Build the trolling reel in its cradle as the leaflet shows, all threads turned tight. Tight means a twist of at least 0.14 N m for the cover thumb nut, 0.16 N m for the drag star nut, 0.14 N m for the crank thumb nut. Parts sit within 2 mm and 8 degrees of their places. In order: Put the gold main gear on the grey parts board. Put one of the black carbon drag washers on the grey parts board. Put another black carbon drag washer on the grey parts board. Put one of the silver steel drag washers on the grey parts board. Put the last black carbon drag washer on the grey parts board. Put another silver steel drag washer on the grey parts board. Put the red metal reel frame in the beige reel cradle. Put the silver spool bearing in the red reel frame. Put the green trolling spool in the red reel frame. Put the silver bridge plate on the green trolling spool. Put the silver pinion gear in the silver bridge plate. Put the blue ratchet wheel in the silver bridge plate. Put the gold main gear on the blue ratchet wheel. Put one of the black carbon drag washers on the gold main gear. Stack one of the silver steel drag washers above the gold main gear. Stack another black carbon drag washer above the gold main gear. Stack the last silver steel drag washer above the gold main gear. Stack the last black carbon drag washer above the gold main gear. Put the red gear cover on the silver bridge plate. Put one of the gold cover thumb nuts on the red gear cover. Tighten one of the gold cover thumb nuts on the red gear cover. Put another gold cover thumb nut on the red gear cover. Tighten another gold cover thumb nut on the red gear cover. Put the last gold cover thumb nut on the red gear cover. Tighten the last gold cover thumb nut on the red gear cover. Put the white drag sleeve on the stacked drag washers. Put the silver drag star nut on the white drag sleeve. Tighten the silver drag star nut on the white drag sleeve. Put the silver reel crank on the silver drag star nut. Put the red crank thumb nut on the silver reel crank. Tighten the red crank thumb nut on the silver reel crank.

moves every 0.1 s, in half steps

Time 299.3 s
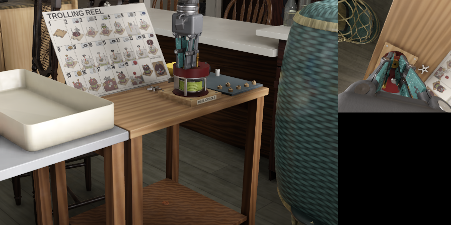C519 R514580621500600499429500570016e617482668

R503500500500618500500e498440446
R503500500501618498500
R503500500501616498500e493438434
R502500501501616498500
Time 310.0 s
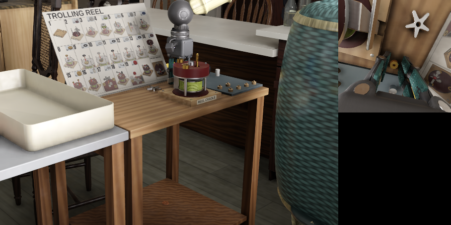C519 R510606666500600500432500574031e620501682

hold
hold
hold
hold
R500502500
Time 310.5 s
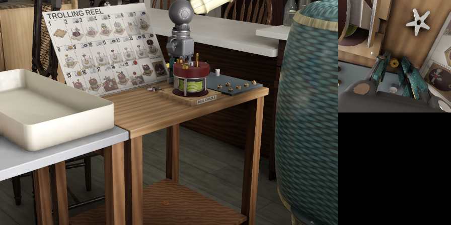C519 R511606667500600500432500574031e621501682

R499504502500500500478
hold
hold
hold
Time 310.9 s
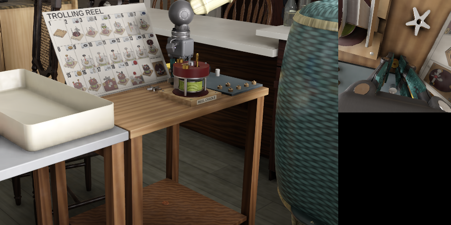C519 R511607667500600499432500574016e621502682

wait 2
R500490500
R501476498500498500500
R501454496500496500500
R502432494501492498500e520480490
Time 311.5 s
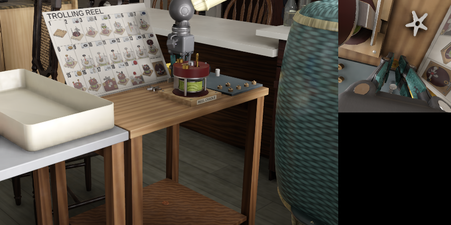C519 R511602667499600499431500573016e622499681

R509410484501474498500e530480490
R519402472500456500500e540480490
R526412459500438500500e542486494
R530434450498426499500e537498501
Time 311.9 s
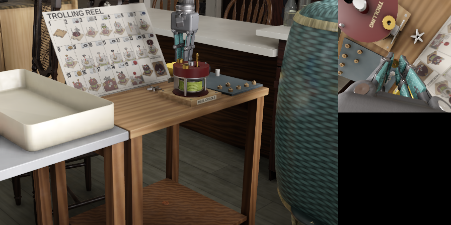C519 R514582661499600500413499549016e630496680

R532458449500420497500e531506506
R533474450500420497500e526512509
R533484450500420500500e523516510
R532492449498420499500e522518511
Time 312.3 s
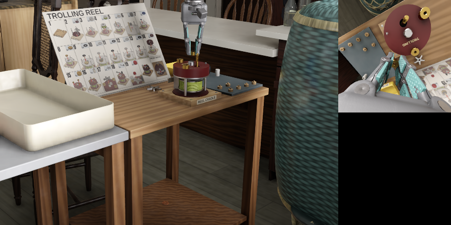C519 R521575651500600500400500492016e636497681

R532498449498420499500e514520511
R530502450498422499500e513520513
R527504458498432499500e510518510
R522506464500446500500e506516509
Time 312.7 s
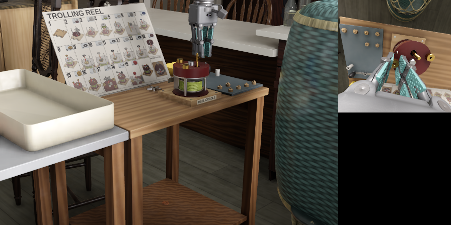C519 R528575641500600499420500440016e639501683

R515506474500462500500
R509504484498474499500
R505500494
R501500498500496500500
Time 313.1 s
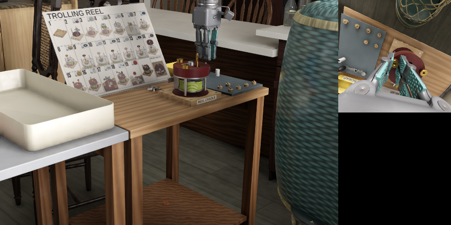C519 R530576637501600499434499424016e640503684

hold
hold
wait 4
R498502499
R498506499
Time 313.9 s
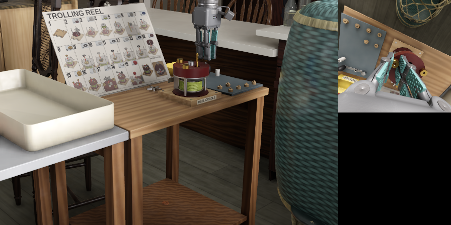C519 R530576637500600499435499424016e640503684

R500508500
R501510498
R501510498
R498510499
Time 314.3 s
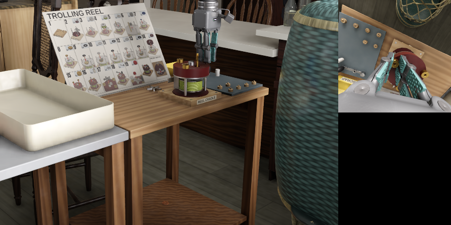C519 R530579637500600499435499424016e640504685

R500510500
R500500500
hold
hold
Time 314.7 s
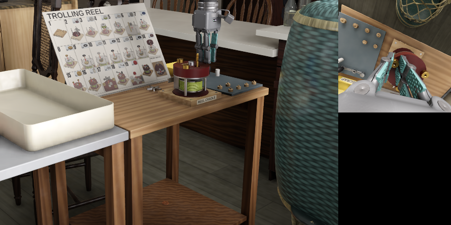C519 R530579637500600499435499424016e639504684

hold
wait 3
R499502502500506500500
R499502502501534498500
R500502500501564498500
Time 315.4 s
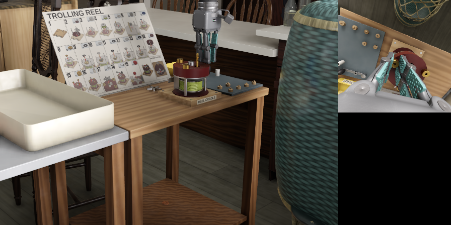C519 R530579637500600499427500431016e639502684

R500502500500588500500e502472484
R502502501501604498500
R502502501501610498500e500462477
R502502501501612498500
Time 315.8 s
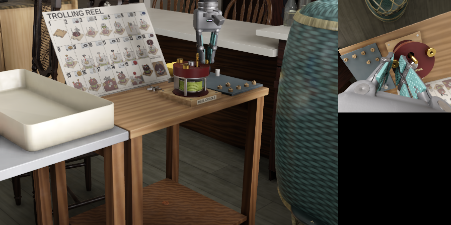C519 R530579637500600499400500496016e640495680

R502502501501612498500e499458472
R502502501501612498500
R502502501501612498500
R502502501501612498500e495450461
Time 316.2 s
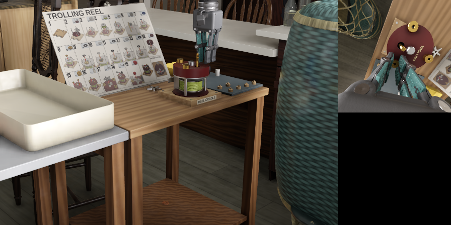C519 R530579637500600499430500571016e640485673

R502502501500612497500
R502502501498610499500e492446454
R503502500501610498500e489442449
R503502500501612498500
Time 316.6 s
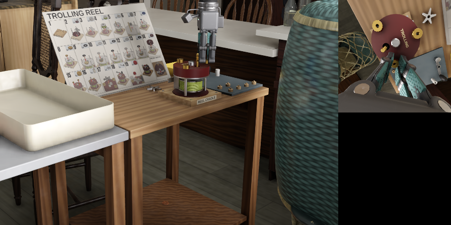C519 R530579636500600499504501600016e638474663

R503502500500612497500e483440437
R503502500500612497500
R502502501500612497500e474438425
R502502501501612498500e471440420
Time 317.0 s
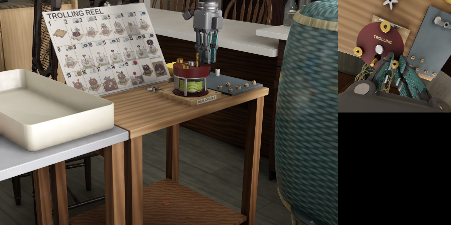C519 R530579636500600499576501565016e635461649

R502502501501612498500
R502502501501610498500e462444405
R502502501500612497500
R502502501500610497500e452454401
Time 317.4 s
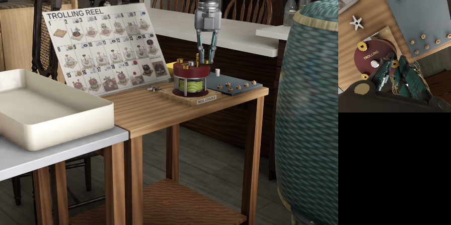C519 R530579636499600499599500488016e628450630

R502502501502598497500
R500502503502580497500e458472423
R500502503501548498500
hold
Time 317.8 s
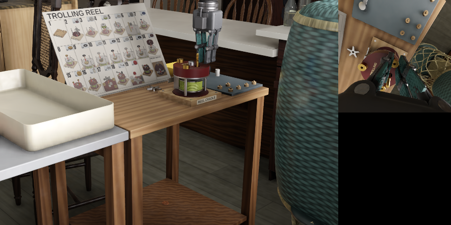C519 R530579636500600499577499436016e620444615

hold
R500500500500500500500
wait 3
R500500500500500500500
hold
hold
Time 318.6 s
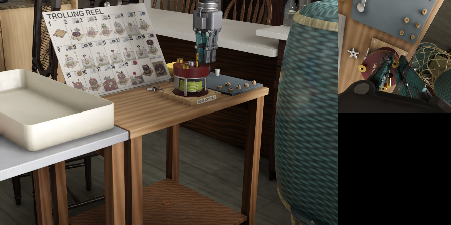C519 R530579636500600499575499434016e620444614

hold
R500500500500494500511
R500500500501464498500
R502502501501434498500e528522562
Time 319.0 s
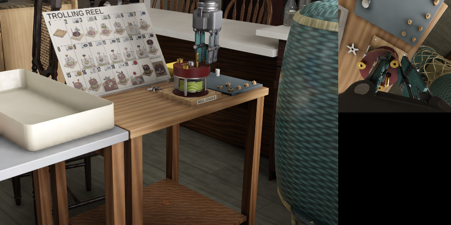C519 R530579636501600500586499449027e621444616

R502502501500408500500
R502502501499394502500e545544600
R498500499500388500500e542552600
R500500497500386500500
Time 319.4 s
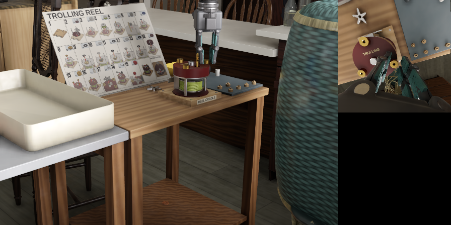C519 R530579636500600500597500524027e630453636

R501500498498386499500e532560593
R501498498500386500500
R500500500500386500500e522564580
R498500499500386500500
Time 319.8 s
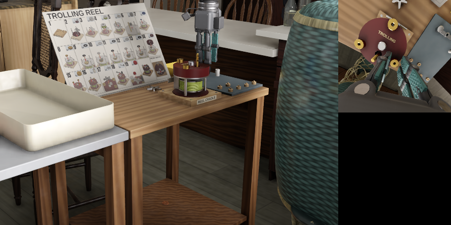C519 R531579636501600500546500589027e636466654

R499500502500388500500e516566568
R500500500500388500500
R500500497500386500500e510560556
R498500499500386500500
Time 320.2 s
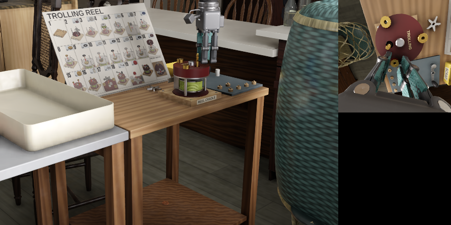C519 R531579637500600500464500593027e639479667

R500502500498386499500e505556546
R500500500498386499500
R498500499500388500500e502550537
R498500499500390500500
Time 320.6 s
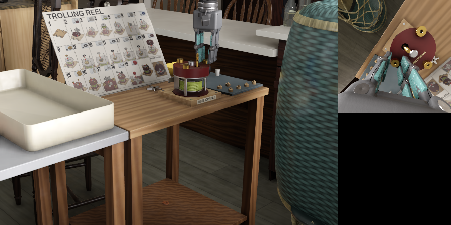C519 R531579637501600500407501536027e640490676

R498500499500392500500
R498498499499392502500e499542527
R500500497499392502500
R500502500500392500500e497542523
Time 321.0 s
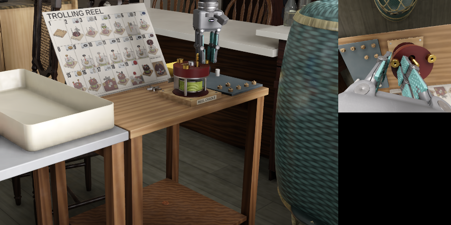C519 R531579637500600499409500458027e640499682

R498500499500400500500
R498498499500412500481
R498498499500440500500
R500500497500472500500e497512508
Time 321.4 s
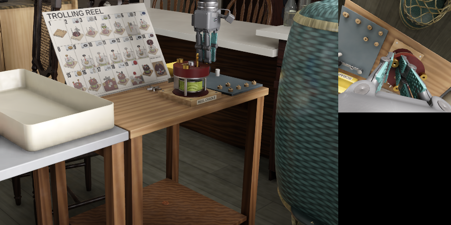C519 R530579637500600500444500417017e639504685

R500502500500516500500
R500500500500558500500
R500500500500586500500e502474484
R500500500500602500500
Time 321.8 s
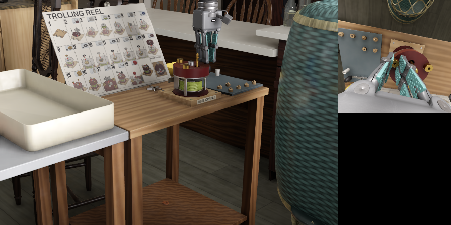C519 R530579637500600499414500449016e640502683

R502502501500608500500e503464480
R502502501501610498500
R502502501501610498500e499460474
R502502501501610498500
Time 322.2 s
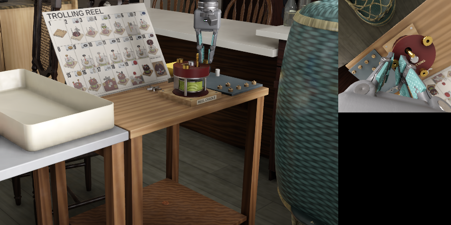C519 R530579637500600499404500527016e640494679

R502502501498608499500e500458470
R503502500501612498500e497454468
R503502500501614498500
R503502500500614497500
